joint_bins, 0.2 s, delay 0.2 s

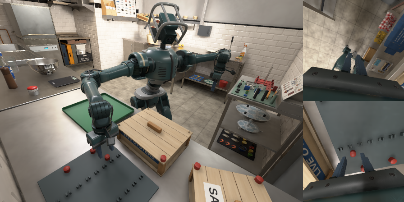R joints 72 79 -69 75 -94 92 -18, 424 -572 59, 1 0 -100, 24 -97 0, 42. L joints 112 53 -95 119 -73 94 -89, 380 202 166, 0 0 -100, 44 -90 0, 14. Torso joints 379. Base. Camera 827 -663 543, -69 52 -51, 57 82 8

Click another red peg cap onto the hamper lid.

123 128 126 129 129 122 129 75 128 128 128 128 128 128 128 32 128 128 128 128
